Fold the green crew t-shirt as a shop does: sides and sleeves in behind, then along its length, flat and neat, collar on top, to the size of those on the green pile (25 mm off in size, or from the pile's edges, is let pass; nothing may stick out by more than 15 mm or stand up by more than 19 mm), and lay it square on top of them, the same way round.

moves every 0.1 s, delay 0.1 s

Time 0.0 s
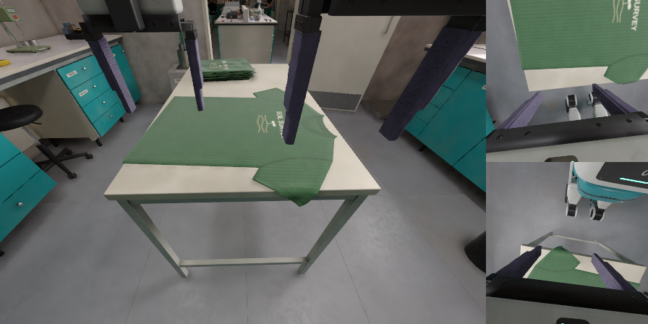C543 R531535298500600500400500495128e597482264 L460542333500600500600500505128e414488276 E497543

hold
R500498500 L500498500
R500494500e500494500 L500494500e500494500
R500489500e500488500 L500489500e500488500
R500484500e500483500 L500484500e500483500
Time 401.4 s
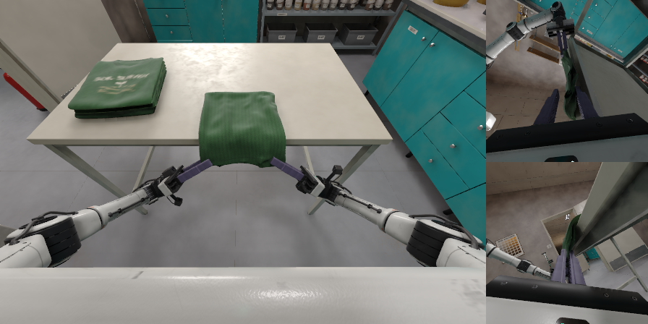C555 R523618335414459530502557582007e593592263 L473618335587459526502555583050e405591267 E500555

L500499503502500500511
L500498504502500500500
L501498504502500500508
L501498504503500500500
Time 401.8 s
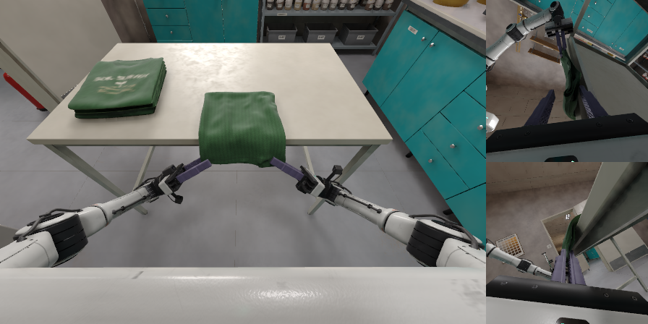C555 R523618335414459530502557582007e593592263 L473618336587458524502553585070e408592269 E500555

L500499504
L500499503501500500500
L500499502
L500499501
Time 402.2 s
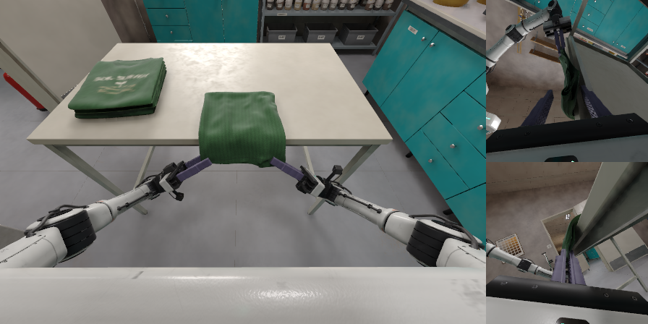C555 R523618335414459530502557582007e593592263 L474617338587457523502551586071e411591271 E500555

L501498500
L502497500
L503495500
L503494500
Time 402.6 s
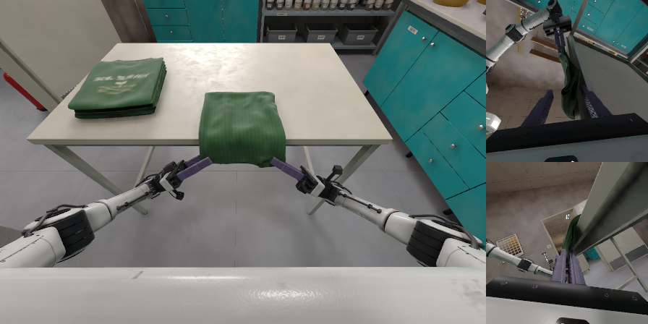C555 R523618335414459530502557582007e593592263 L474616338587457523502551586071e409591271 E500555

L503494499
L502495500
L502496500
hold
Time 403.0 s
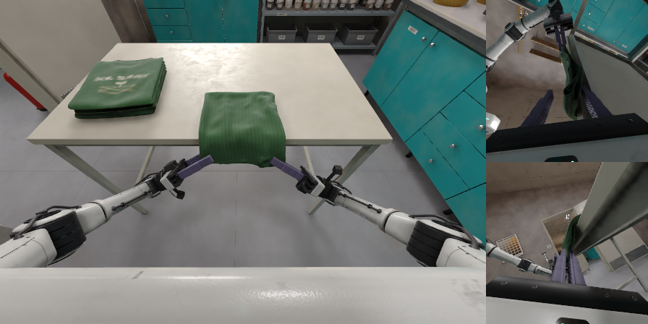C555 R523618335414459530502557582007e593592263 L475614338587457523502551586071e406590269 E500555

hold
hold
L500500500501500500492
L500501501501500499482
L500501502
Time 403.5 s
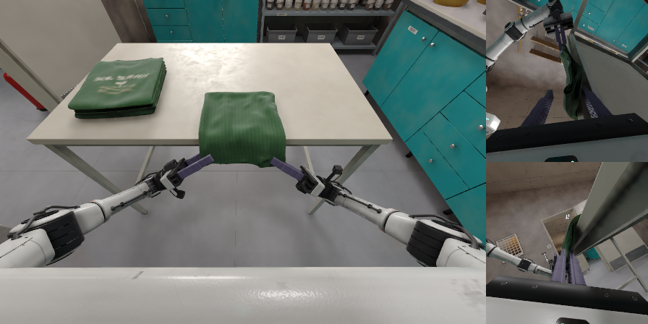C555 R523618335414459530502557582007e593592263 L476613338587457523502550587071e407590270 E500555

L500501502500500500472
L500501502
L501502502500500500490
L500502502
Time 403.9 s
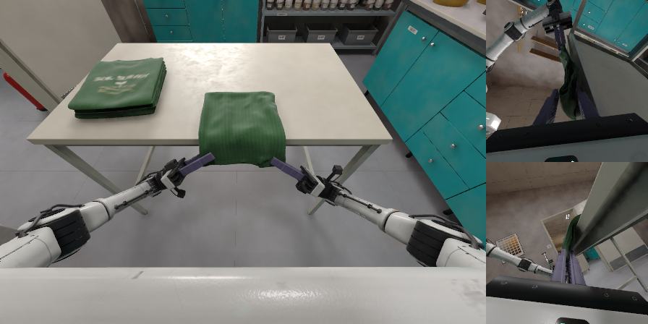C555 R523618335414459530502557582007e593592263 L476614339587456523502550587033e409591271 E500555

L500501502500500500490
L500501502
L500501502500500500490
L500501502
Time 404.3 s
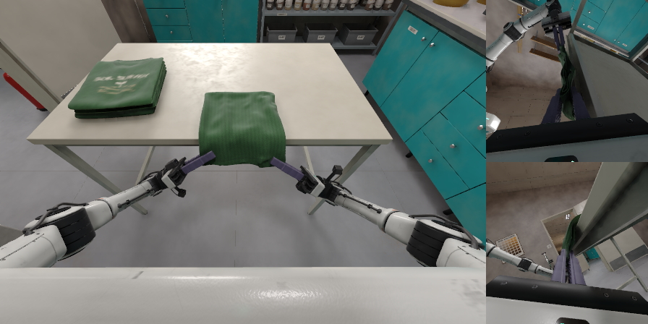C555 R523618335414459530502557582007e593592263 L476615340587456523502550587023e410591272 E500555

L500502502500500500494
L500502502500500500494
L501501502
hold
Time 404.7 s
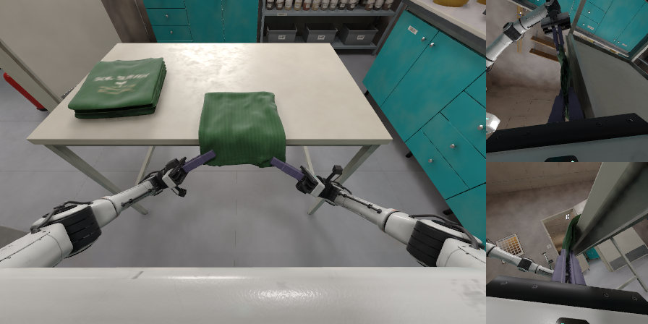C555 R523618335414459530502557582007e593592263 L476615340587456523502550587008e413591273 E500555

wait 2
R500500500500500500510
R500500499
R500500499500501501523
R500501500501501501500
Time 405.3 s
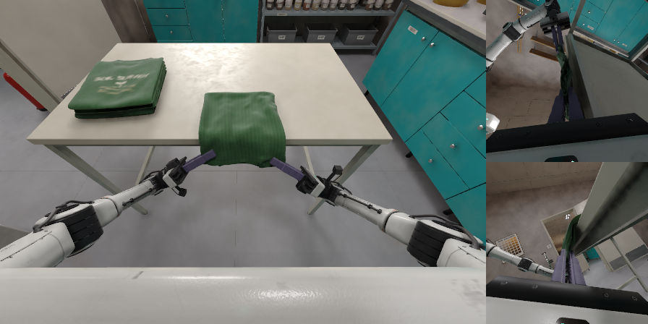C555 R523618334414459530502557582007e593592263 L476615341587456523502550587008e413591273 E500555

R500501500502500500535
R500500501
R500500501501500500510
R500499502502500500500
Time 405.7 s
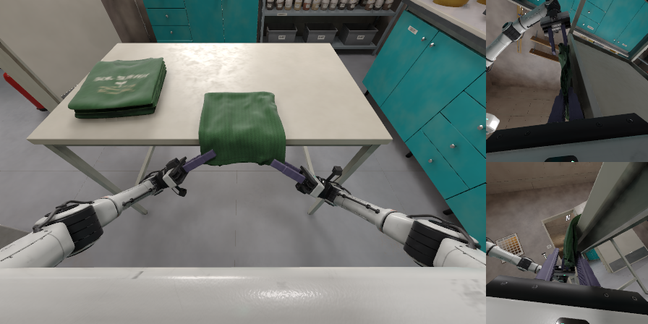C555 R523618335414458530502556583052e592593263 L476615341587456523502550587008e413591273 E500555

R500498503502500500512
R500499504502500500500
R500499504503500500507
R500498504503500500500
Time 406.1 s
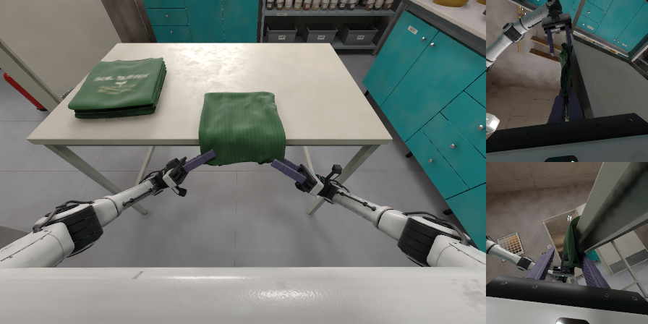C555 R523618336414457528502552585071e589593265 L476615341587456523502550587008e413591273 E500555

R500499504502500500500
R500499503
R499499502501500500500
R499499501
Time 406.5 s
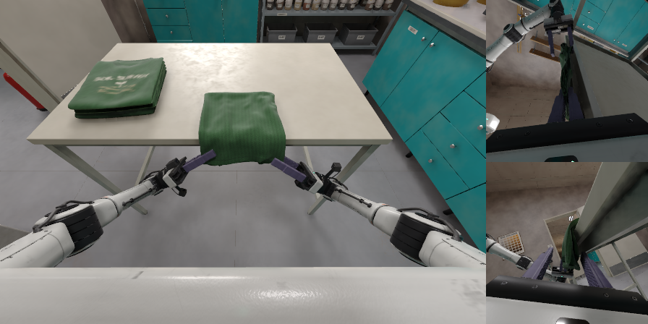C555 R523617337414456527502550586071e587593267 L476615341587456523502550587008e413591273 E500555

R499498500
R498496500
R498496500
R497495500
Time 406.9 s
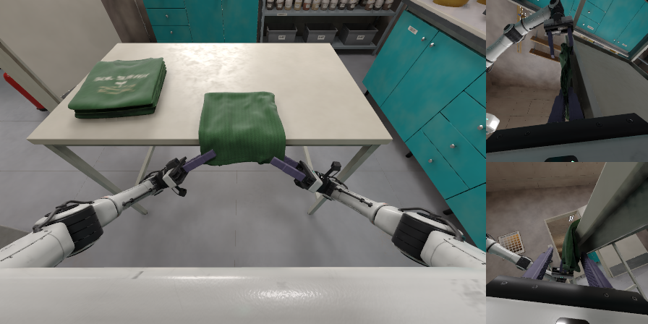C555 R522616338414456527502550587071e588592267 L476615341587456523502550587008e413591273 E500555

R497494500
R497494500
R498496500
R499498500
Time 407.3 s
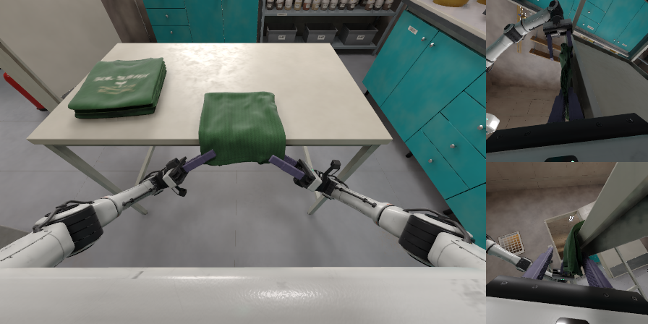C555 R521613338414456527502550587071e591592266 L476615341587456523502550587008e413591273 E500555

hold
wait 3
R500500501500500500492
R500501501500500499482
R500501501
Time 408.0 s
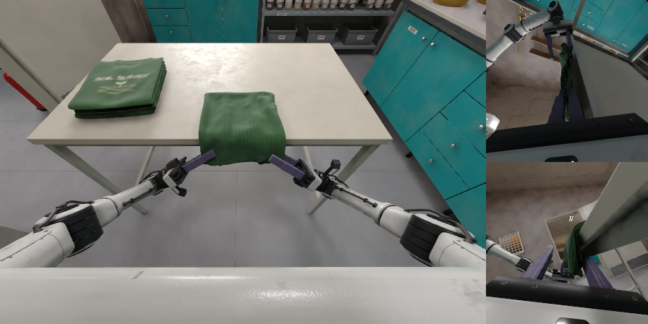C555 R520613338414456527502550587071e591591266 L476615341587456523502550587008e413591273 E500555

R500501502500500500476
R500502502
R500502502500500500490
R500501502
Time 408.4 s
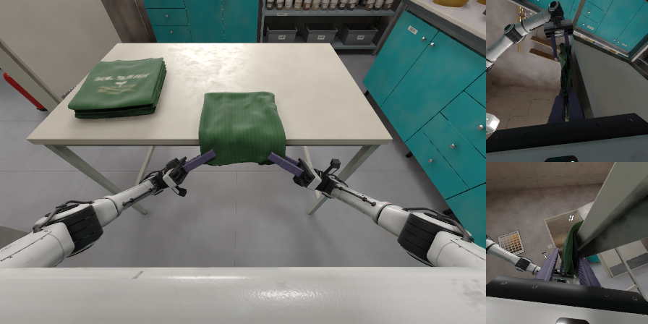C555 R521614338414457527502550587033e590592267 L476615341587456523502550587008e413591273 E500555

R499501502500500500491
R500502502
R500502502500500500490
R500502502
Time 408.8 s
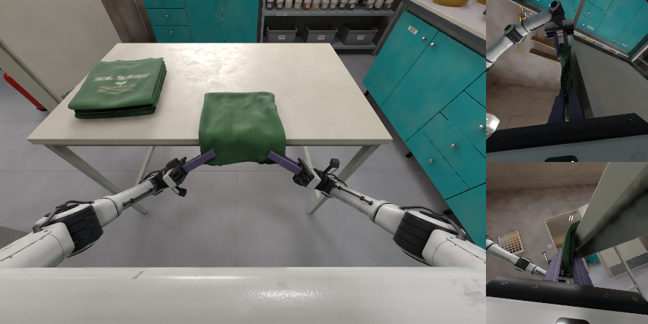C555 R521615339414457527502550587014e588592268 L476615341587456523502550587008e413591273 E500555

R500501502500500500493
R500501502500500500493
R500501503
R500501502
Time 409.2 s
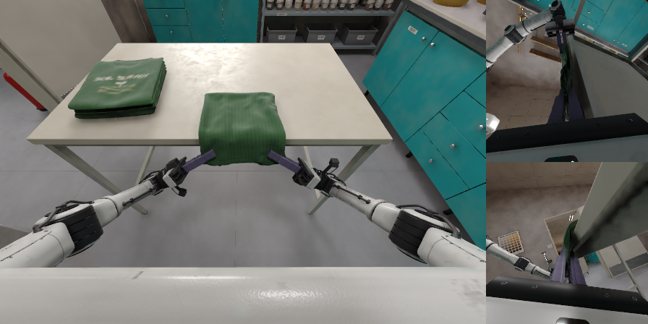C555 R521615340414457527502550587008e586592268 L476615341587456523502550587008e413591273 E500555

hold
hold
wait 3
R500499498497500500500 L499499499497500500500
R500497495493500500500 L499498496494500501500
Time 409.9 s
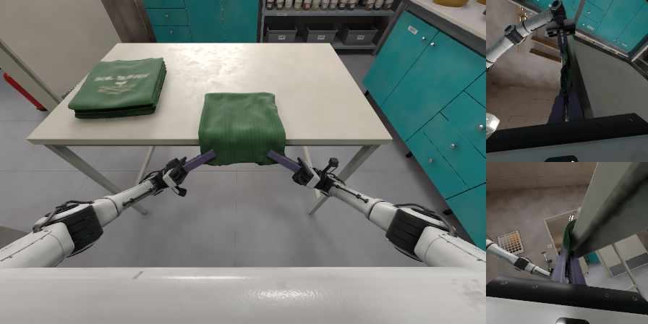C555 R520615340414457527502551586008e587592268 L476615341587456523502550586008e411591272 E500555

R501496495490500500500 L500497494491500501500
R501496495488500500500e527492488 L500496495487500500500e468491486
R500495496485500500500 L499495496484500500500
R500495496483500501500 L499494496483500500500
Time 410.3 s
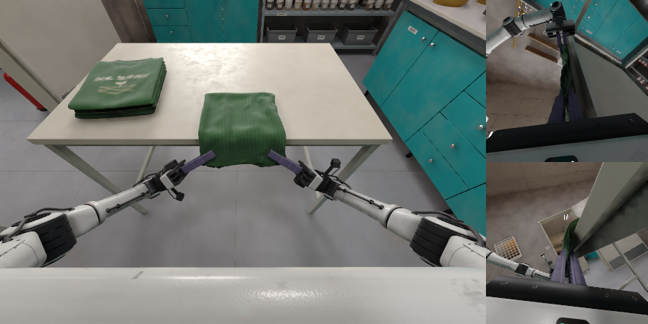C555 R520614338414462534502564577008e599589262 L476614339587462530502564577008e397587266 E500555

R500494496482500501500 L500494496483500500500
R501493497482500500500 L500494497482500501500
R501493498482499500500 L500493498482500501500
R500493498482499500500 L499492498482500500500
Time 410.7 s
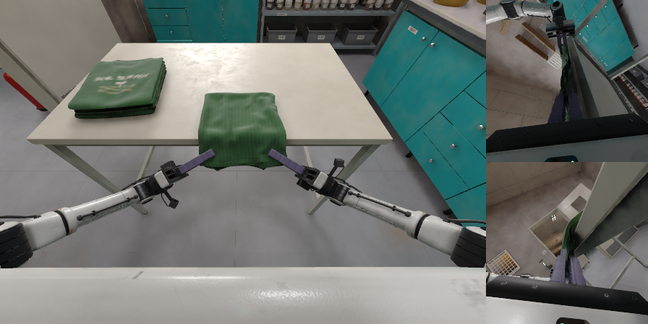C555 R521611337414472543501583556008e610583256 L476611337588472539501583556008e386581260 E500555

R500493499482500500500 L499492498482500500500
R501492499482500500500 L500492499482500500500
R500492499482500500500 L500492499482500500500
R500491499482500500500 L500492499483501500500
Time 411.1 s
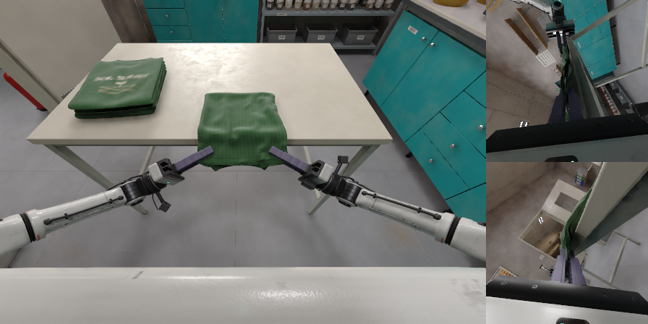C555 R521608336414483549501594534008e616578253 L475608337587483545501594534008e380575257 E500555

R500491500482500501500 L499491500483501500500e487478501
R500491501483500501500 L499491501482500501500
R501490501483500500500 L500490501482500501500
R501488501482499500500 L500489502482500500500
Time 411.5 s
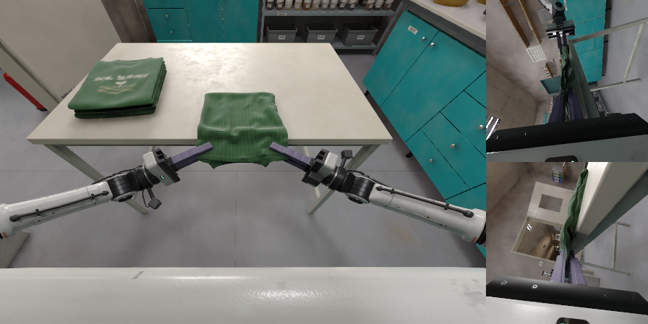C555 R521604336415496552500600507008e622570252 L475604337588496548500600508008e374566257 E500555

R500487503482499500500e509472508 L500488503482500500500
R499487503482500500500e507472510 L500487503482501500500
R500486503482500500500 L500486503482501500500
R500486503482499500500 L500485503482500501500
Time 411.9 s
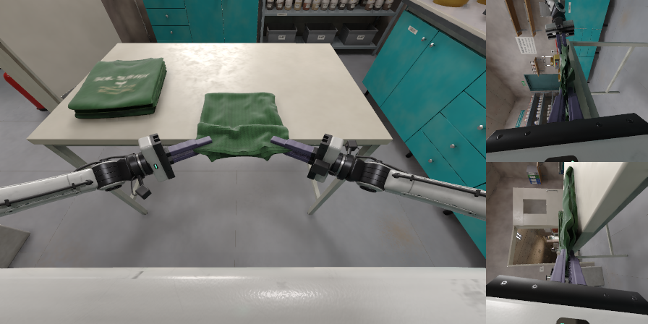C555 R521598337414510551499598480008e626559255 L475599338588510547500598480008e370556258 E500555

R500484504482499500500 L501484503482500501500
R500484505481500500500 L500484504481500500500
R500482505481500500500 L500482505481500500500
R499480506482500500500 L500481507482500500500
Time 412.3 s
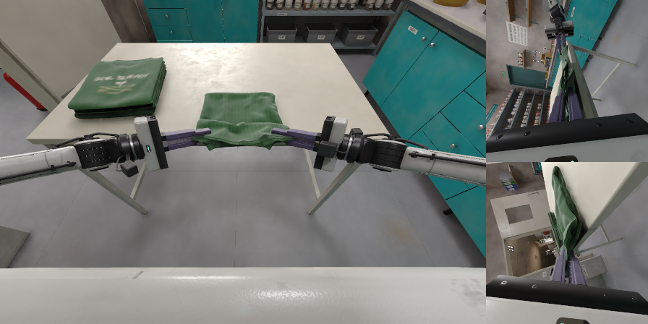C555 R521591339414525545499587450008e627539262 L475590339588525541499587451008e370539264 E500555

R499478508482500500500 L500479508482500500500
R500477511481500500500 L500476510481500500500
R501475511481500500500 L500474511481500501500e514460514
R501473511482500500500e484462510 L500474511482500501500e513467511
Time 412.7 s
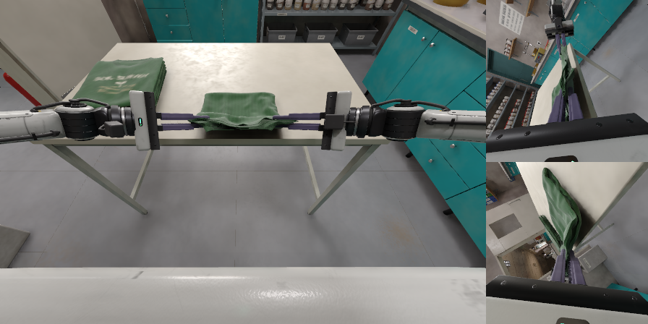C555 R521582342414534538499572431008e623524267 L475582343588534534499573431008e373526268 E500555

R500471510483500500500e486470507 L500472509483500500500e513473509
R500471509483500500500e486475506 L501470509483500500500e512478508
R500468509485500500500e487479505 L501468508484500501500e511482507
R500466508486500500500e489483504 L501466508486500500500e510485506
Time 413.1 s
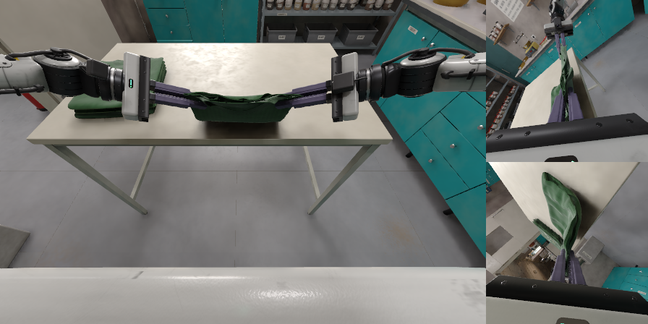C555 R521568347414544526499549413008e615508271 L476568348587544523498549413008e380511273 E500555

R499462508487500500500e491488503 L501463507488500500500e509490506
R499460508488500500500e492492504 L500460507488500500500e508493506
R500459507489500501500e493494504 L500459507489500500500
R500459506491500501500e493495505 L501459506491500500500
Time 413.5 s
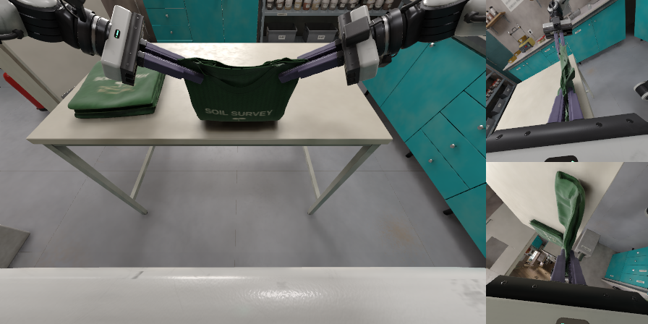C555 R521551351414548517499532405008e611503273 L476551351587548514497532405008e384506276 E500555

R500462505492500500500e493497505 L501462505492500500500
R499465503493500500500e491495505 L500465504493500499500
R499469502494501501500 L500469502494500499500
R500471501495500501500 L500471501495500500500
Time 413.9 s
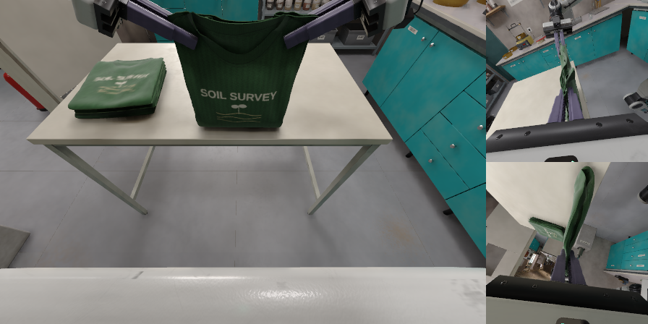C555 R521536353414549512499522402008e609502275 L476536353587549509497522402008e389501277 E500555

R501473501496500501500 L500473500496500500500
R499475501497500500500 L501475501
R499476501498500500500 L501477501498500500500
R500478500 L500477500
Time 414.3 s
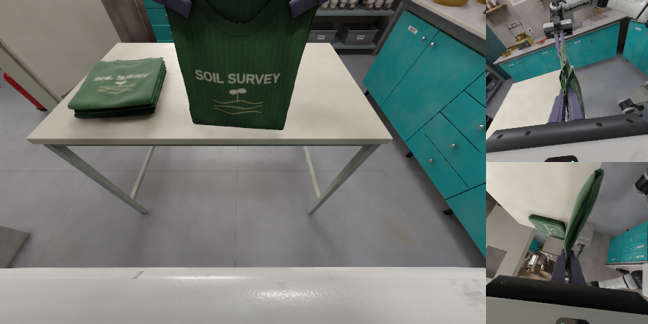C555 R521523353414550509498515401008e604496276 L476523353587550506497516401008e394496279 E500555

R501480500499500501500 L500479500
R500482500 L500483500
R499490500 L500491500
L500497500
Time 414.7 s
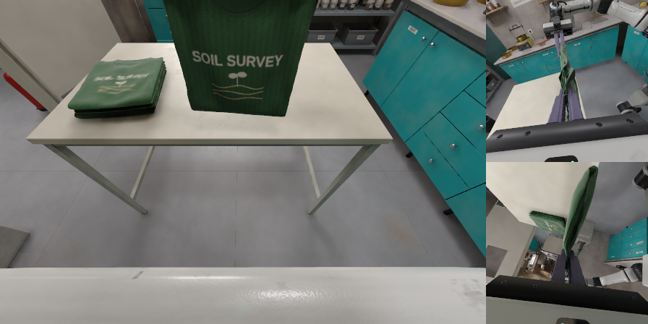C555 R521514353413549509498514401008e602494276 L476514353587550505497515401008e396494279 E500555

hold
hold
hold
hold
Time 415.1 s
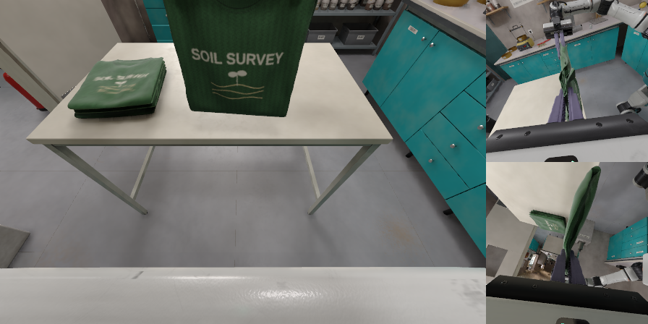C555 R521514353413549509498514401008e602494276 L476514353587550505497515401008e396494279 E500555

hold
hold
hold
L500500500499500500500
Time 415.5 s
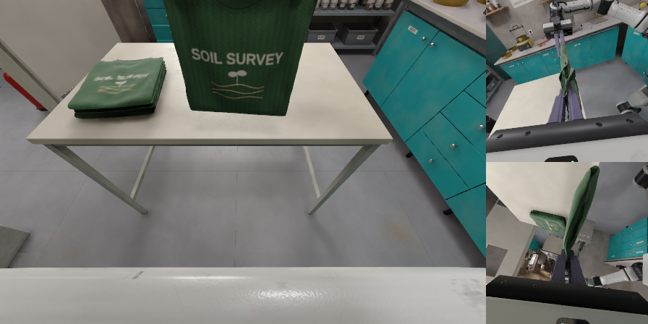C555 R521514353413549509498514401008e602495276 L476514353587550505497515401008e396494279 E500555

hold
hold
B501500501
B501500506
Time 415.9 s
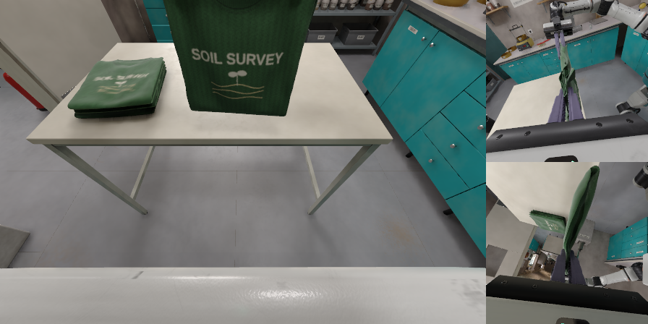C555 R521514353413549509498514401008e602495277 L476514353587550505497515401008e396494279 E500555

B500500514
B500500523
R499499500 L498499499 B500500530
B500500538
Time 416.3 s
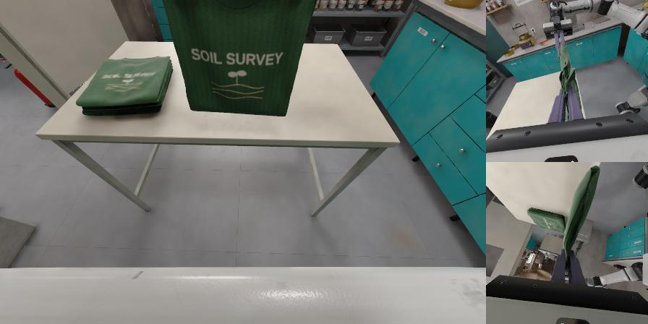C555 R521514353413549509498514401008e601495278 L476514353587550505497515401008e395494278 E500555

R499500500 L499500500500499500500 B500500545
B500500552
B500500558
R499500500 B500500563
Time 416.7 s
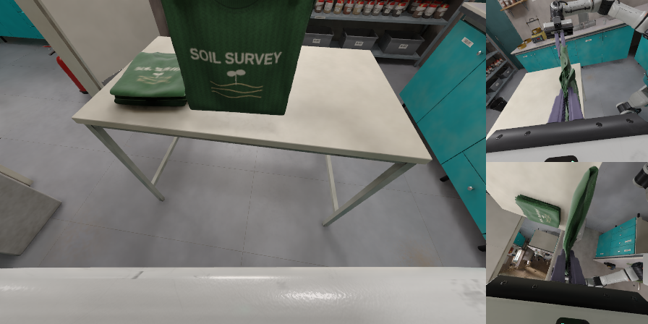C555 R521514353413549509498514401008e600495279 L476514353587550506498515401008e394494276 E500555

B500500568
L499500499 B500500572
B500500575
B500500578
